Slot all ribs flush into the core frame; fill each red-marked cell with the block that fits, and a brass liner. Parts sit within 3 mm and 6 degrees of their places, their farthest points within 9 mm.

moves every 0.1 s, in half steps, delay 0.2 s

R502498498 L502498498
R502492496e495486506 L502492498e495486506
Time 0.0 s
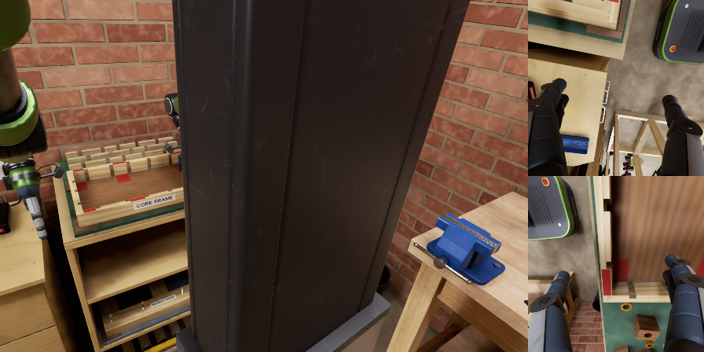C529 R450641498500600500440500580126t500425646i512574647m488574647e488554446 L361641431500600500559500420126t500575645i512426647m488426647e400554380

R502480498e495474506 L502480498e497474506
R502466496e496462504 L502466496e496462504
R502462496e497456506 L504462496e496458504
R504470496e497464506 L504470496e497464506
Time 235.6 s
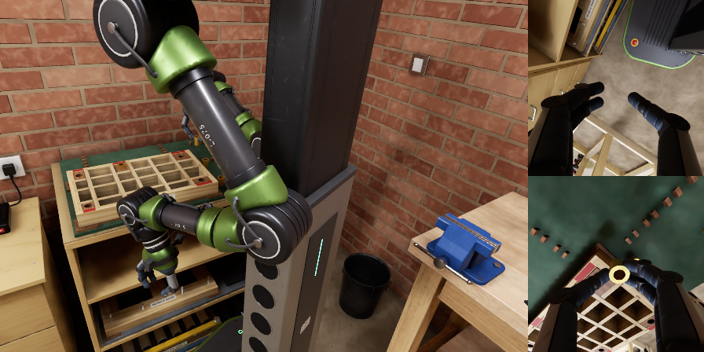C529 R438632555502600500599498485014t500486643i512517646m488517646e511608496 L443668404482598510584521450033t500525645i512476646m488476646e510585366

R476530474
hold
R498506496
R500500498
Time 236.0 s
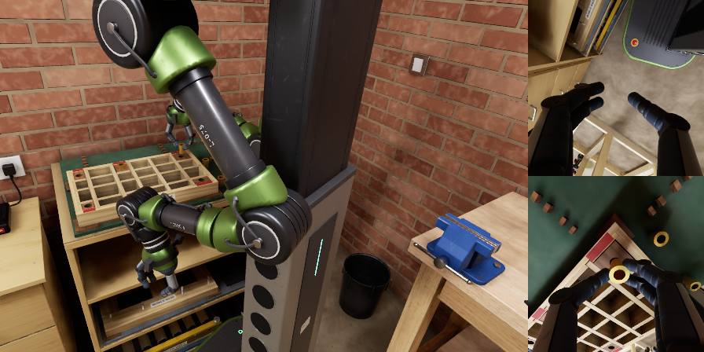C529 R429637546502600500599498485014t500486643i512517646m488517646e510608494 L443668404482598510584521450033t500525645i512476646m488476646e510585366

hold
hold
R500498500500500498500
R498500498499500492500
R496502498499500488500t500526487i500472486
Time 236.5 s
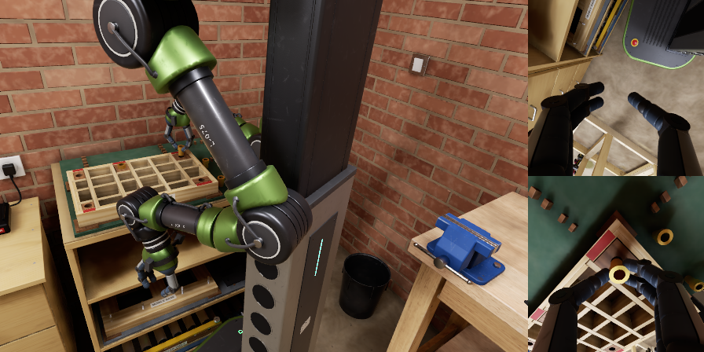C529 R429638546502600500599498485014t500486643i512517646m488517646e510608494 L443668404482598510584521450033t500525645i512476646m488476646e510585366

R494504499499500486500
R496506498
R498508498500500494500
R502510498
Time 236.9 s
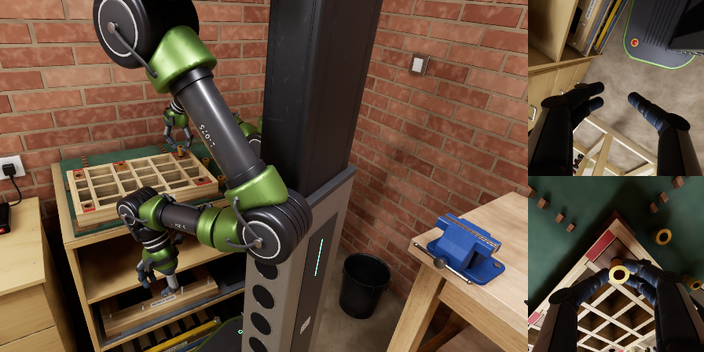C529 R428638546509600499599491485014t500485643i512517646m488516646e507607496 L443668404482598510584521450033t500525645i512476646m488476646e510585366

R502512498
R502512498
R502514498
R502516498
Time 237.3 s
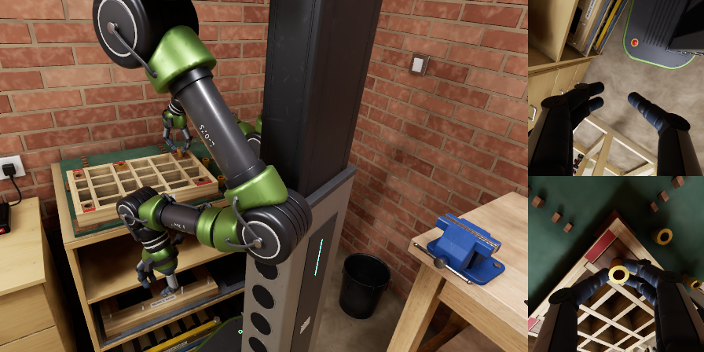C529 R428640546510600499598490485014t500485643i512517646m488516646e507607496 L443668404482598510584521450033t500525645i512476646m488476646e510585366

R502520498
R502522498
R502524500
R502526500
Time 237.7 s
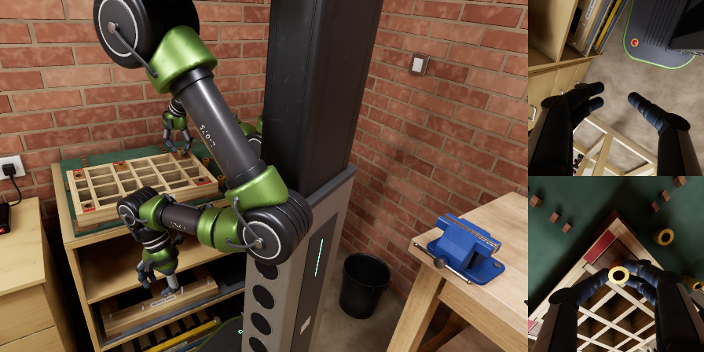C529 R428641546510600499598490485014t500485643i512516645m488516645e507607495 L443668404482598510584521450033t500525645i512476646m488476646e510585366

R502528498
R502526498
hold
hold
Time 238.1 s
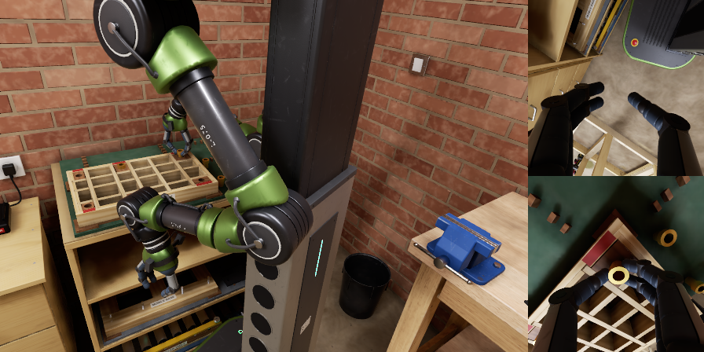C529 R428643546510600499598490485014t500485643i512516645m488516645e508608495 L443668404482598510584521450033t500525645i512476646m488476646e510585366

hold
hold
Rt500520491i500480491m500481492
R502506498t500507498i500493498m500493498
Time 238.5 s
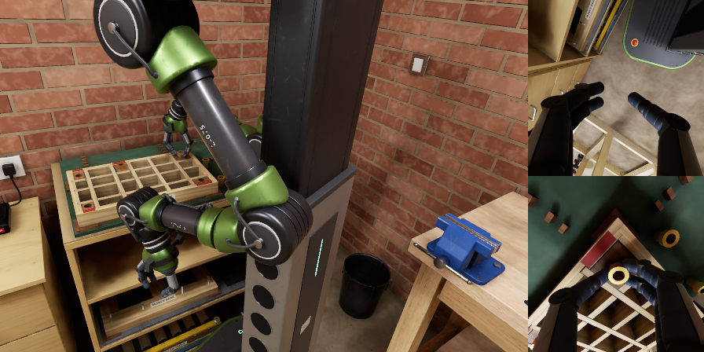C529 R428644546510600499598490485014t500485643i512516645m488516645e508608495 L443668404482598510584521450033t500525645i512476646m488476646e510585366

R502490498t500499500i500501500m500501500
R500474498t500498500i500502500m500502500
R496464500500500504500t500497500i500503500m500503500
R490460501501500508500t500497500i500503500m500504500
R480472502501500516500t500493500i500506500m500507500
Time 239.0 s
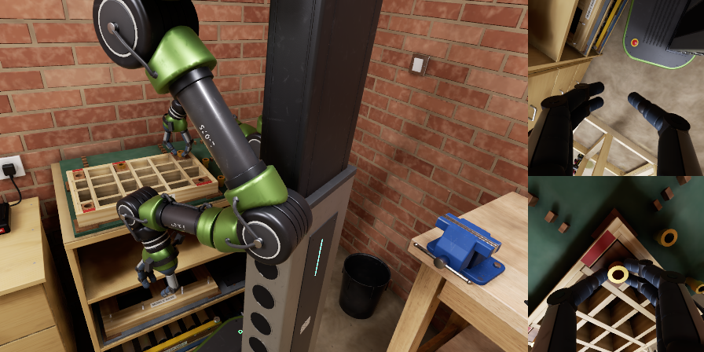C529 R428641546510600499598490485020t500482644i512520646m488519646e508608495 L443668404482598510584521450033t500525645i512476646m488476646e510585366

R472484502502500522500t500493501
R474498502502500520500i500504501m500504501
R480506504501500516500t500497501
R490514501
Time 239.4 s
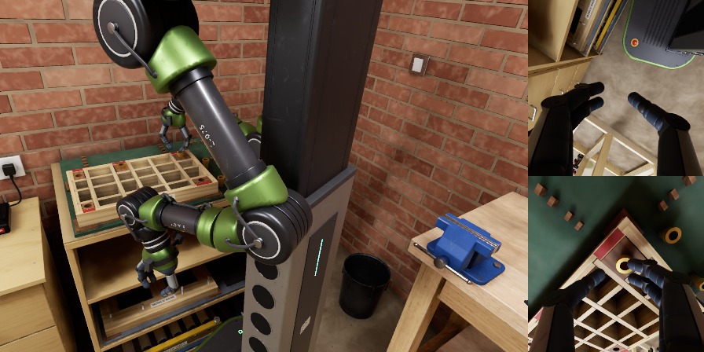C529 R424638546499600500599501485034t500474645i512525646m488525646e508608495 L443668404482598510584521450033t500525645i512476646m488476646e510585366

R500520500
R504526498
R506534498t500499500i500501500m500501500
R504540498i500502501
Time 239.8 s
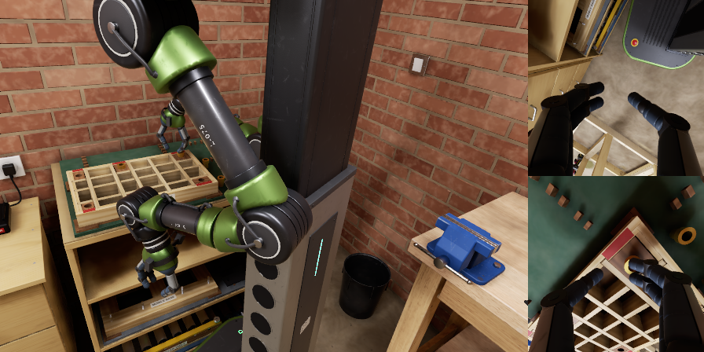C529 R423639547496600500599504485034t500474645i512524646m488524646e509608495 L443668404482598510584521450033t500525645i512476646m488476646e510585366

R504544498i500503502
R504538498i500504502m500504502
Ri500504503m500504503
R502534498i500505503
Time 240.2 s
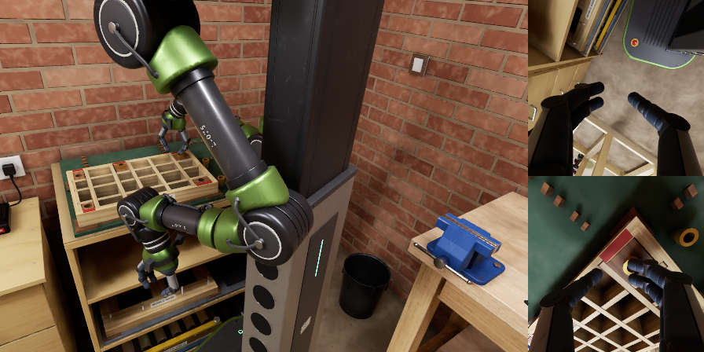C529 R424641547496600501599504485034t500473645i512524645m488524644e509608494 L443668404482598511584521450033t500525645i512476646m488476646e510585366

R500530498i500506504m500506504
R498516498i500507504
R498500498m500507504
R498498498i500507504m500507504
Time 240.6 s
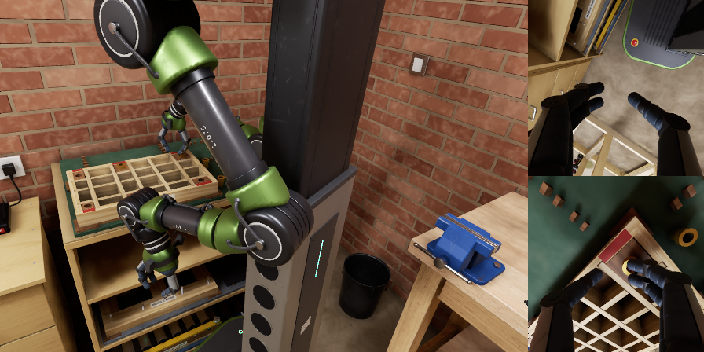C529 R423641547497600501599503485034t500473645i512524646m488524645e509608495 L443668404482598511584521450033t500525645i512476646m488476646e510585366

Ri500507503m500507503
R502502498
hold
hold
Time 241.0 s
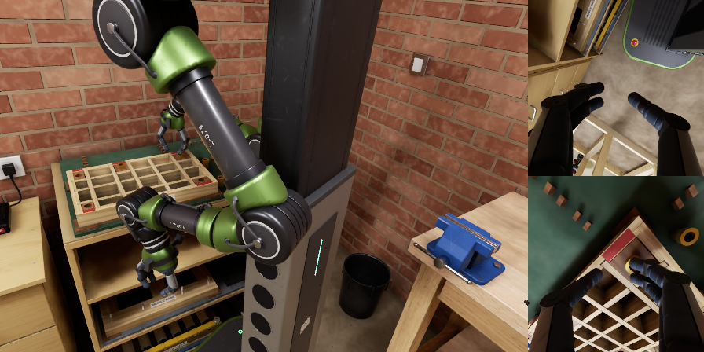C529 R423640547497600500599503485038t500473645i512527648m488528648e509608495 L443668404482598510584521450033t500525645i512476646m488476646e510585366

Rm500503500
R510496499t500493500i500511500m500510500
R522482500i500512499m500511499
R549472506i500512499m500508499
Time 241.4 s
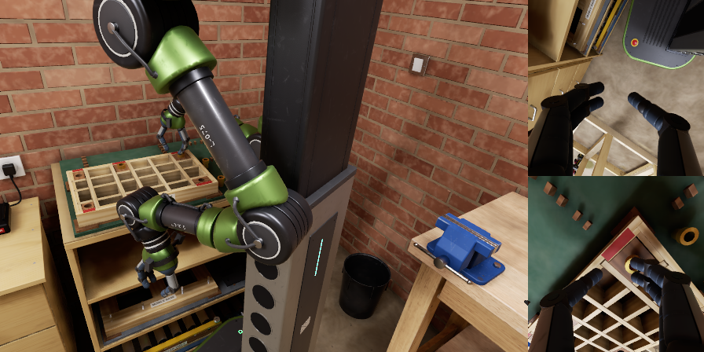C529 R423640547496600500599504485041t500472645i512529648m488530648e509608495 L443668404482598510584521450033t500525645i512476646m488476646e510585366

R583470511i500501499m500500499
R616476516500500498500i500496499m500496499
R638486519i500494499
R648494520
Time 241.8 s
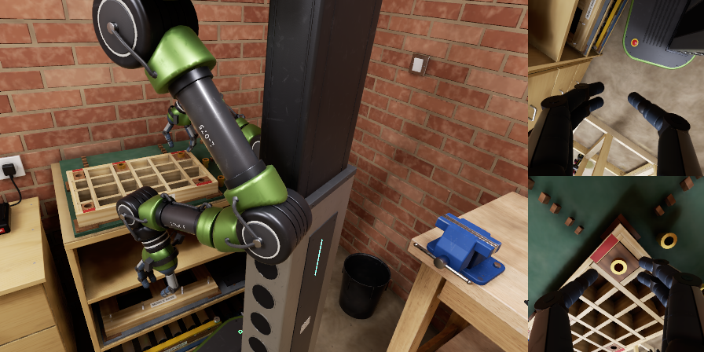C529 R434636549496600500599504485053t500466645i512537647m488536647e515609492 L443668404482598510584521450033t500525645i512476646m488476646e510585366

R652498519500500496500
R654500519
R654500521
R654502521500500496500
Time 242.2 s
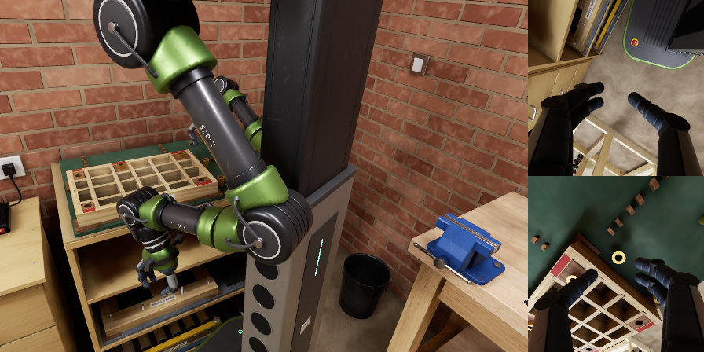C529 R461635552497600500599503485051t500466645i512533646m488534647e524610484 L443668404482598510584521450033t500525645i512476646m488476646e510585366

R652504521
R646514520500500496500
R634530519
R605546513
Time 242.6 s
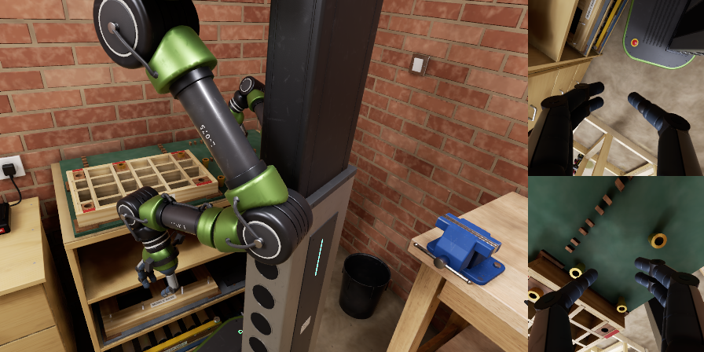C529 R482636556498600500599502485050t500466645i512533646m488534647e526609476 L443668404482598510584521450033t500525645i512476646m488476646e510585366

R567556508
R533550505
R512532501
hold
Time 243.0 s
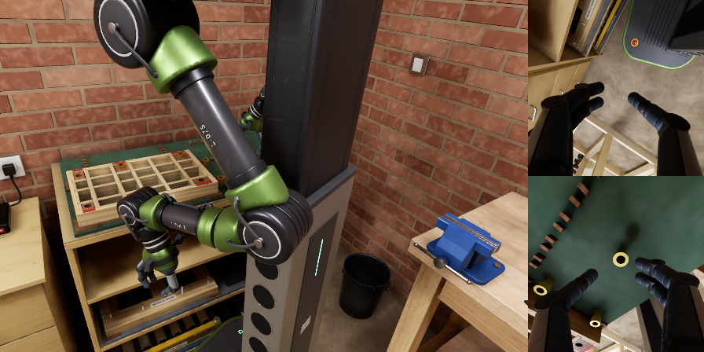C529 R496644557499600499599501485050t500466645i512533646m488534647e525609472 L443668404482598510584521450033t500525645i512476646m488476646e510585366

hold
hold
R500500500
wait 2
R500502502
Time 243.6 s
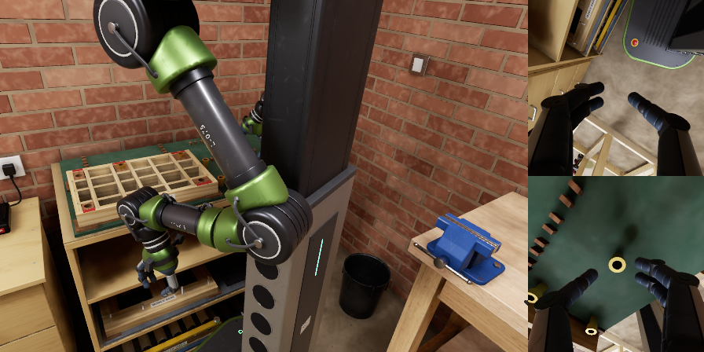C529 R497646558499600500599501485050t500466645i512533646m488534647e525609472 L443668404482598510584521450033t500525645i512476646m488476646e510585366

hold
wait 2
R500510500t500504500i500496500m500496500
R500520500500500498500t500505500i500495500m500495500
R500528498i500495500m500495500
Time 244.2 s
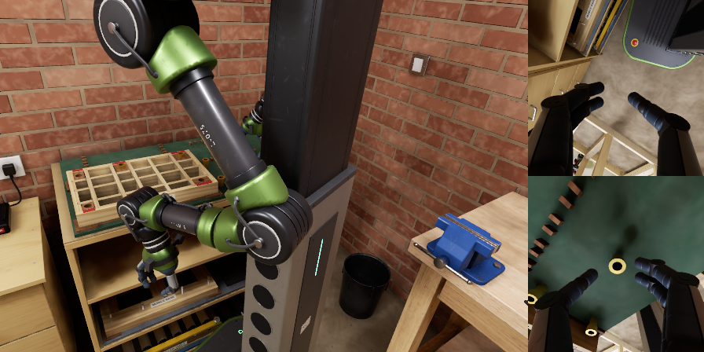C529 R497646558499600500599501485047t500468645i512532646m488532647e525609472 L443668404482598510584521450033t500525645i512476646m488476646e510585366

R500528498t500505500i500495500m500495500
R500524500t500505500i500495500m500495500
R500520500t500505500i500495500m500495500
Rt500505500i500495500m500495500
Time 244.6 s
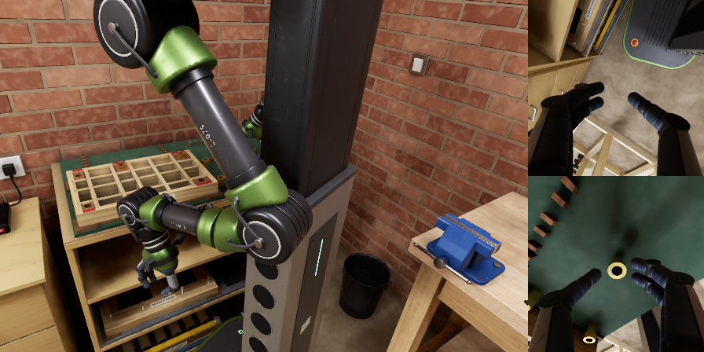C529 R497651558500600499599500485035t500474645i512526646m488526647e525609471 L443668404482598510584521450033t500525645i512476646m488476646e510585366

Rt500504500i500495500m500495500
Rt500504500i500495500m500495500
Rt500504500i500495500m500495500
Rt500504500i500495500m500495500
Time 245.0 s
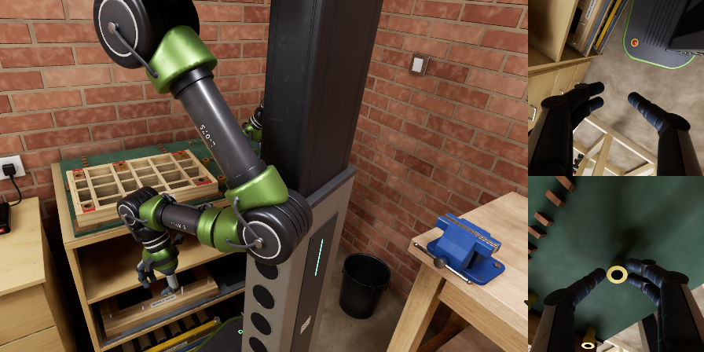C529 R497652558500600500599500485026t500478645i512521646m488521647e525609471 L443668404482598510584521450033t500525645i512476646m488476646e510585366

Rt500504500i500495500m500495500
Rt500499500i500499500m500495500
Rt500506498i500495498m500495498
Rt500519491i500486494m500486494
